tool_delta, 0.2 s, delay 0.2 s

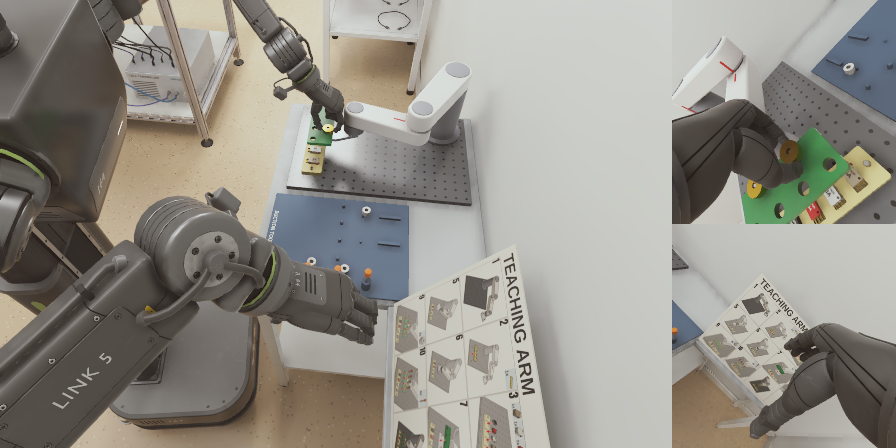R -6 451 187, 0 100 0, 100 0 5, 81, tips 13 -10 103, 18 89 104, 3 90 105, -11 90 102, -24 88 86. L -3 689 756, -2 100 1, -98 -2 20, 13, tips 13 -22 104, 13 -59 105, 5 -36 56, -8 -34 51, -18 -33 46. Base. Camera 807, 2 82 57, 100 -2 0

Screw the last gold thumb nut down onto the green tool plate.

R500500500t500500500 L501499498501501383501t499499500i500500500m500500500r500500500l501500499 B500500500
